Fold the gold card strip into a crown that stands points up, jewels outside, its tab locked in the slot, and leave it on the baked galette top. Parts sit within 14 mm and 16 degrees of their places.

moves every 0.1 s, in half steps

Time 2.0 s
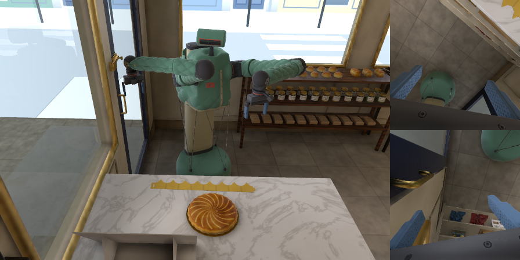C533 R399714679500600500592500539110e512648631 L584702590500600500408500462110e662664689

R501496503 L501498503
B501501499
B503503497
L500496504 B506506495
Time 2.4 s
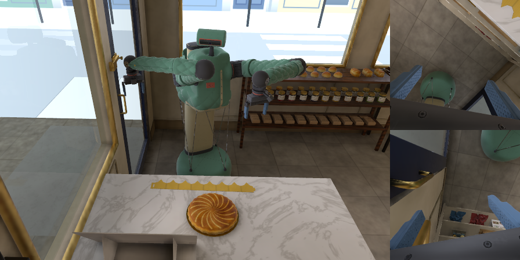C533 R399714679500600500592500538110e513648630 L584702590500600500407500462110e662664688

B509509492
B512512489
B516514486
B519517484
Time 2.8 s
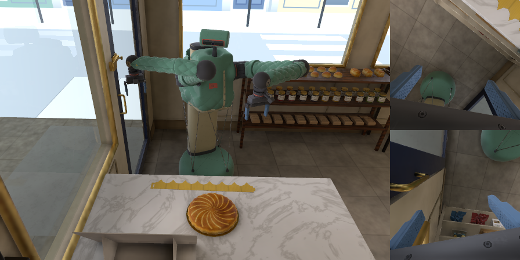C533 R403714680500600500594500535110e514649628 L584702585500600500406500465110e666664681

B521519482
R500498504 B524522479
B527524476
B529527475
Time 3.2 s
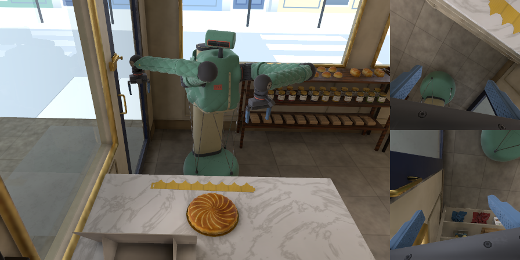C533 R409714682500600500596500529110e517648624 L584702576500600500404500471110e671664668

B531529473
B532530472
B533530471
B535532469
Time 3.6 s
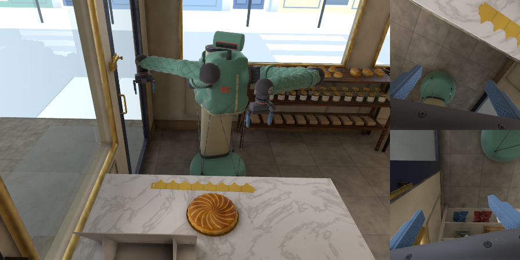C533 R417714684500600500598500521110e520648617 L583702564500600500402500479110e677664649

B536532468
B537533468
B538534468
B536533469
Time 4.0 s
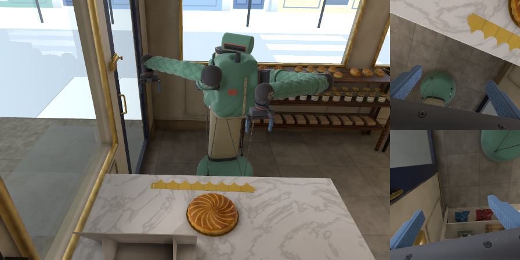C533 R427714685500600500599500512110e522648609 L581702550500600500401500488110e682664627

B536533468
B537533467
B535531470
B534531470
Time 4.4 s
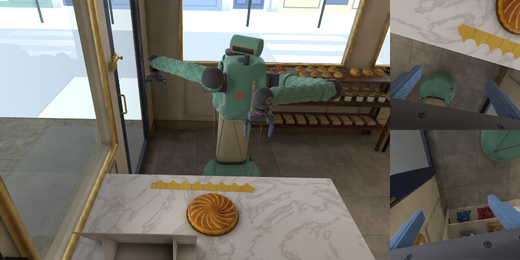C533 R436714686500600500600500503110e524648602 L577702538500600500400500497110e685664604

B532530472
B530528474
B529527475
B527524477
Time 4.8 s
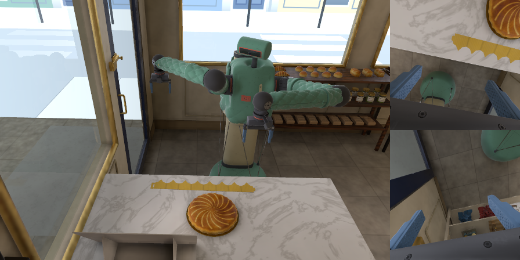C533 R444714685500600500600500496110e525648595 L574702527500600500400500504110e686664585

B525523478
L502498501 B522520481
B518517483
B516515485
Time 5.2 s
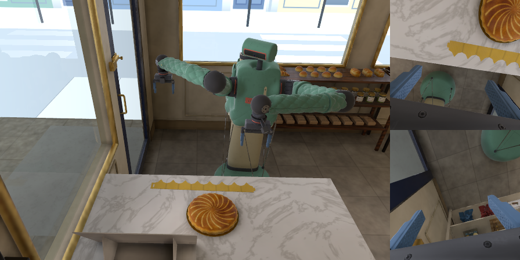C533 R449714685500600500600500490110e526648590 L570702520500600500400500510110e686664571

B513512489
B510509492
B506506494
hold
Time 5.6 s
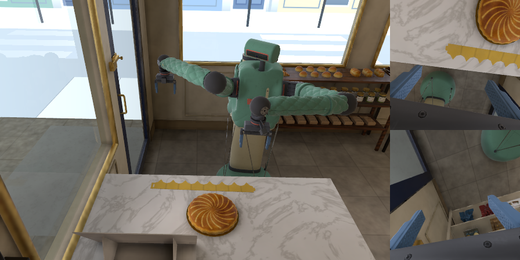C533 R451714685500600500599500488110e526648587 L569702517500600500401500512110e685664565

hold
hold
hold
R504492500 L504494500
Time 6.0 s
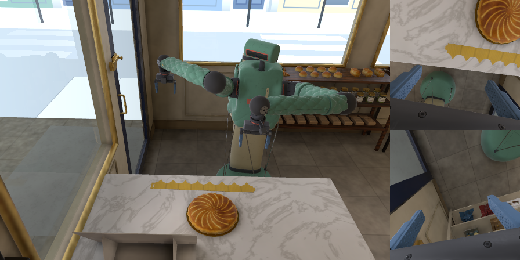C533 R451714685500600500599500488110e526648587 L569702517500600500401500512110e685664564

R504486500e515504489 L504488500e489500496
R504478501e511494489 L504478501e489488496
R501470503e508486490 L503470503e489480496
R500464504e510482491 L502464505e489476496
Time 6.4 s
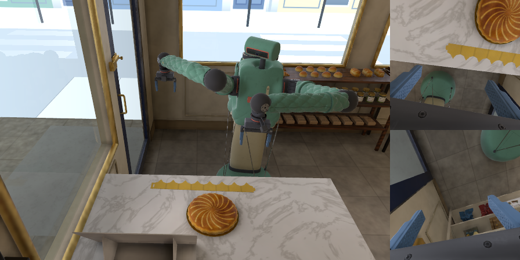C533 R451710685500600500599500488110e526645587 L569697517500600500401500512110e685661564

R501456503e512476490 L501456503e487472495
R503450503e514470491 L501450503e487466495
R504446501e514468491 L504446501e486464497
R504444501e514468491 L504444501e486462497
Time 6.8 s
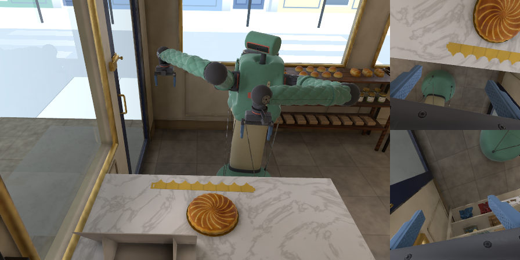C533 R451700685500600500599500488110e527636588 L569687517500600500401500512110e685652565

R503446503e512468490 L503446503e486462497
R501450503e512470490 L501452503e487464495
R501456503e512472490 L501456503e489468496
R501456503e512474490 L503456503e489468496
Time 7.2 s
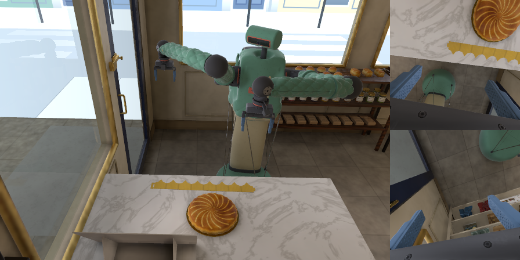C533 R451691685500600500599500488110e527627588 L569678517500600500401500512110e685643565

R503454503e512472490 L504454501e489468496
R503456503e512474490 L504458501e489468496
R504458501e512474490 L503458503e487470495
R504454501e513474488 L503454503e487468495
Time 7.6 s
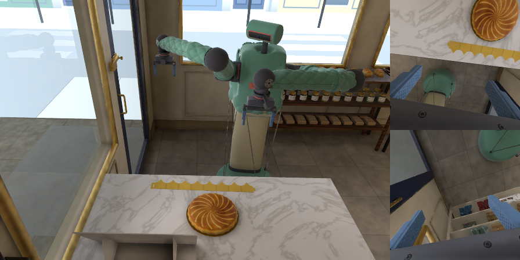C533 R452682685500600500599500488110e527618588 L569670517500600500401500512110e685634565

R503454503e512472490 L503454503e487466495
R503454503e512472490 L503456503e487466495
R501456503e511474489 L503456503e487468495
R501454503e513474488 L503452503e487468495
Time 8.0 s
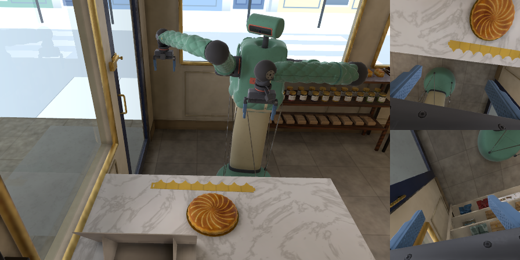C533 R451673685500600500599500488110e527610588 L569661517500600500401500512110e685625565

R503452503e512472490 L502450501e487466495
R503452503e515470489 L501452503e487466495
R503454503e513472488 L503456503e487466495
R503452503e513472488 L503454503e487466495
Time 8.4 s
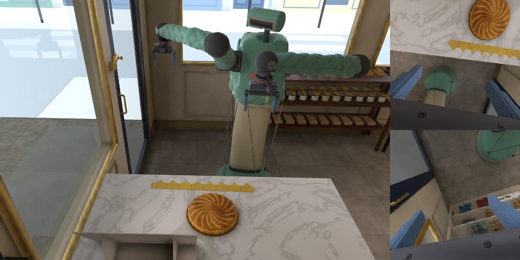C533 R451664685500600500599500488110e526600588 L569652517500600500401500512110e685616565

R503452503e513472488 L504452501e487464495
R503452503e515470489 L503450503e487464495
R501454503e515470489 L503452503e487464495
R503452503e515472489 L503452503e487466495
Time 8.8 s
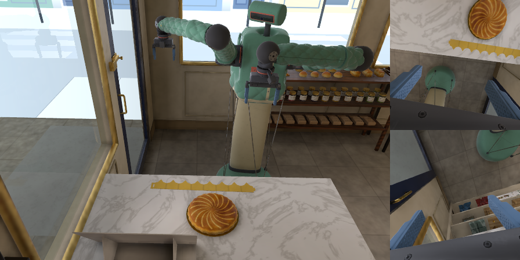C533 R451655685500600500599500488110e526591588 L569643517500600500401500512110e685607565

R503452503e515472489 L504454501e487466495
R503452503e515474489 L503454503e487466495
R502456501e513476488 L503456503e487468495
R502452501e515474489 L503452503e485466494
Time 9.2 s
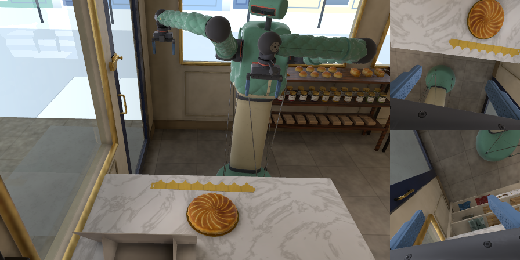C533 R451646685500600500599500488110e526582588 L569634517500600500401500512110e685598565

R503452503e515472489 L503452503e485466494
R503454503e515472489 L503454503e485468494
R503454503e513474488 L503454503e485466494
R503452503e513472488 L504452501e485464494
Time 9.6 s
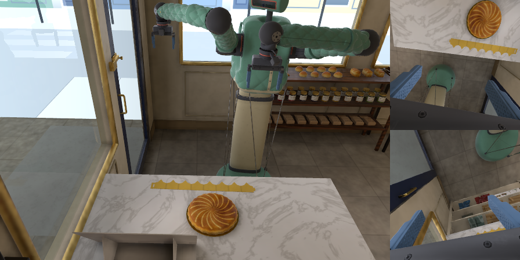C533 R451637685500600500599500488110e526573588 L569625517500600500401500512110e685589565

R503452503e515472489 L503452503e485464494
R503452503e515472489 L503452503e485466494
R503450503e515470489 L503450503e485464494
R503456503e513472488 L503456503e487466495
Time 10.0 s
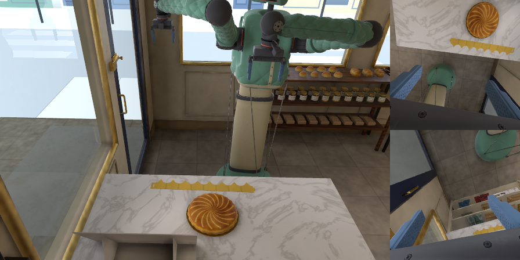C533 R451628685500600500599500488110e526564588 L569616517500600500401500512110e686580565

R503458503e513472488 L503460503e487466495
R503466503e514480486 L503468503e488474493
R503474503e514492486 L504474501e485486494
R503482503e516502487 L504482501e485496494
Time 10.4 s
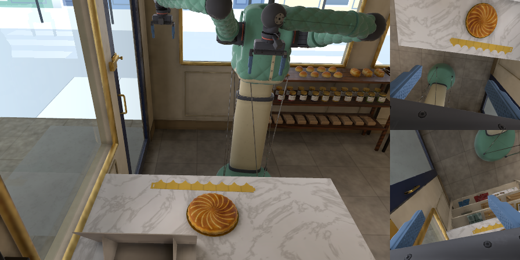C533 R452622685500600500599500488110e526556588 L569610517500600500401500512110e686573564

L504488501
hold
hold
hold
L500498506501500503500
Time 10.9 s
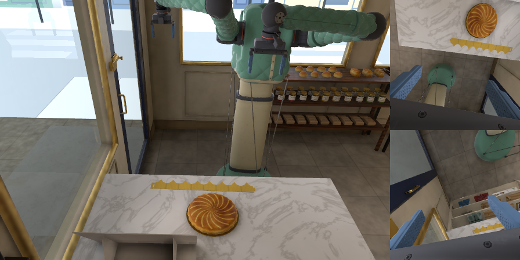C533 R451622685500600500599500488110e526556588 L569609517500600500401500512110e686572564

L495504509502498505500
L487512512505494508500
L479516516508492512500e486524491
L471522519513490518500e489528489
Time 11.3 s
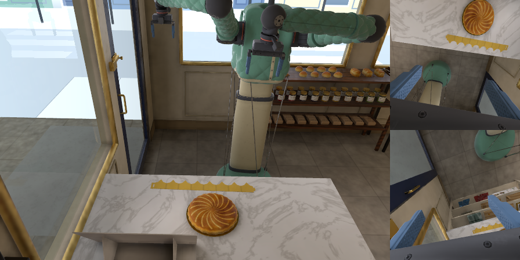C533 R451622685500600500599500488110e526555588 L566612519495600504401495508110e686574564

L465526525516488521500e492536488
L458532531519484524500e492546486
L451530537523482528500e493552484
L446528539527478530500e493556484
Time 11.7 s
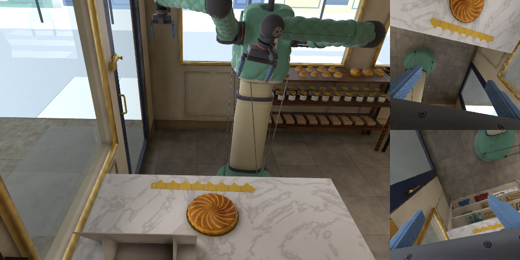C533 R451622685500600500599500488110e526556588 L557619524478596515403478496110e687581562

L441526542533474532500e496566483
L435524546538470534500e496572483
L436516544543466534500e499576485
L436512544549464534500e499578487
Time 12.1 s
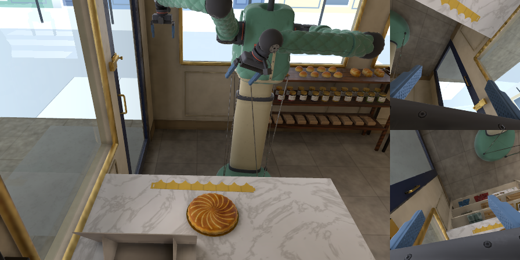C533 R451622685500600500599500488110e526555588 L543624532452583530413461469110e688592559

L437502542557460535500e502586488
L439496537562458533500e502590490
L444488528570456531500e499590491
L449486517577454529500e502596494
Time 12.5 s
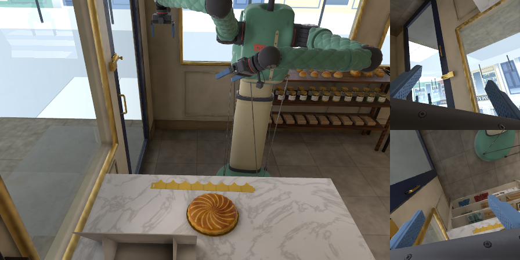C533 R452622685500600500599500488110e526556588 L530624539426553542437466430110e691606558

L456482502584452528500e503604497
L466486489587452525500e502604501
Re518518487 L475492475595450521500e507606505
L485496462597452520500e503608508
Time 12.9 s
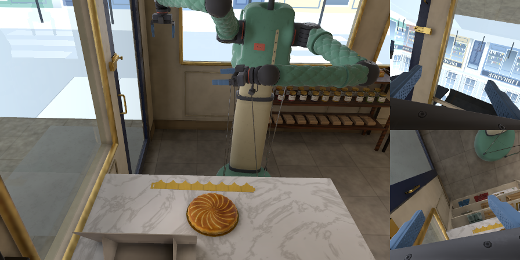C533 R451621685500600500599500488110e525554588 L522622537407514533469511406110e694624558

L495514451601454517500e506608511
L504524439603456516500e507604516
L514546435606456515500e507608520
L522564431606458513500
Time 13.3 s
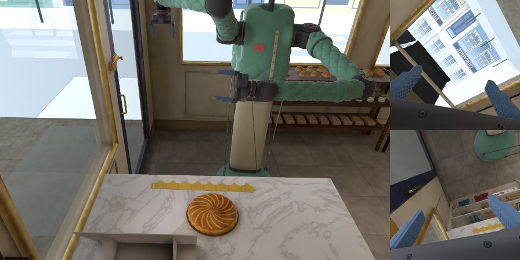C533 R451622685500600500599500488110e526556588 L522628525401490502492571430110e698643561

L530582434607458511500
L535602443605460510500
L542620452606460509500
L549634463604460508500
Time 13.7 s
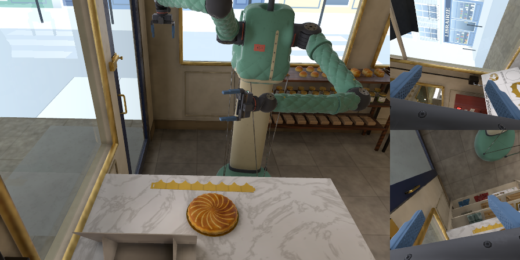C533 R451622685500600500599500488110e526555588 L528649512406495466496600498110e701661567

L551638479599462506500
L553648497595462502500
L555646513592464501500
L556652528589464498500e511560534
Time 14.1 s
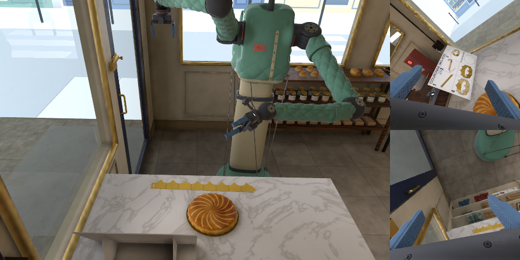C533 R452622685500600500599500488110e526555588 L539679510418523448485579560110e705678575

L556646543583466495500e511552532
L556636554579466494500e509548531
L555626564574468492500
L552614571567472492500
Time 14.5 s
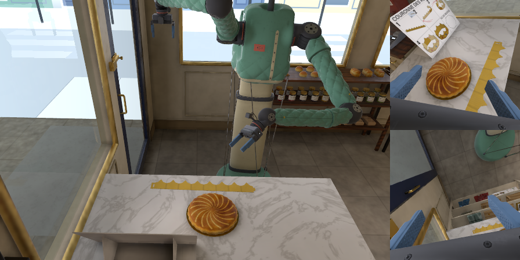C533 R451622685500600500599500488110e526556588 L550707520431554452468536588110e708689583

L549602572562474489500
L549590574556476489500
L543574572549480489500
L540564569543484489500
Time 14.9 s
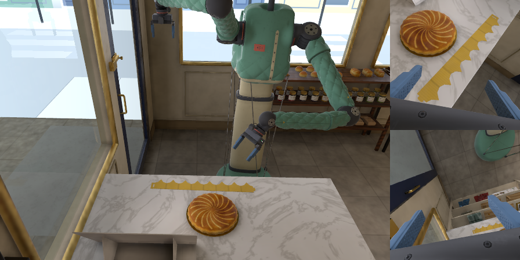C533 R451622685500600500599500488110e526556588 L559727535442575468454502589110e711697589

L535550560537486488500e499524519
L532542555532488489500e499524519
L525532546525490490500
L521522536517492494500
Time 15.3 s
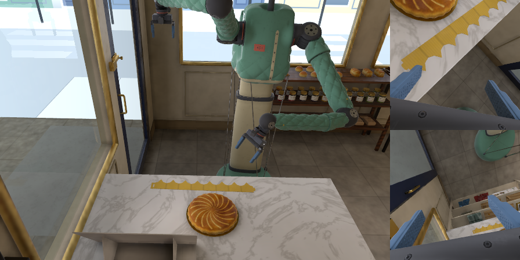C533 R451622685500600500599500488110e526556587 L565737546450585482446486583110e713701593

L514514525512494496500
L509506514508498497500
hold
hold
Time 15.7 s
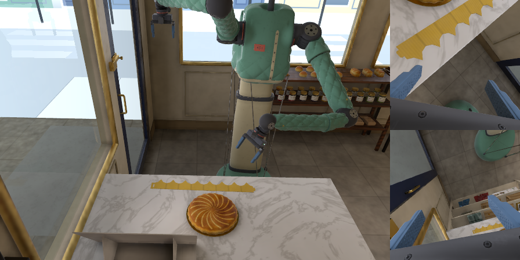C533 R451622685500600500599500488110e526556587 L567739549453587486443482580110e713702594

hold
hold
L503496503
L505494504
hold
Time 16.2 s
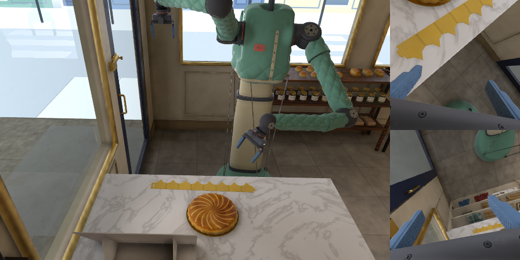C533 R451622685500600500599500488110e526556587 L567739549453587486443482580110e713702594

hold
hold
R499490508515496499460 L501496503500500500460
R494484515531494497460 L501496503500500500460
R492482514539492498460 L502498501500500500460
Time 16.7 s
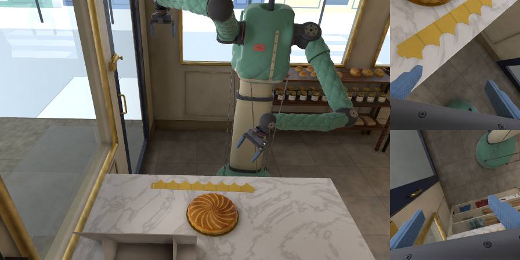C533 R451620686501599510600500490102e527562584 L567738550453587486443482580098e713702594

R492482514539492498460 L503498499499500502460
R496484516541492499460 L504498501499500502460
R497484518539492498460e531598463 L503496503500500500460
R497486518540492496460e533602465 L502496505500500500462
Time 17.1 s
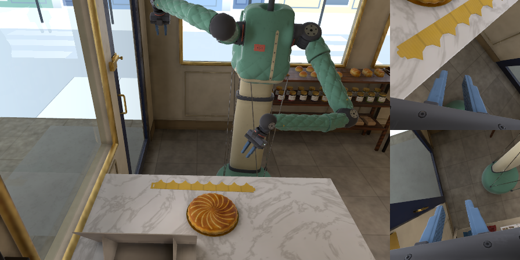C533 R449618688501593538600501496028e531579577 L567739549452587486443482580019e713702594

R497486518540494496471e531606469
R499488515540494496500
R499486513541494499500
R500488511539494498500
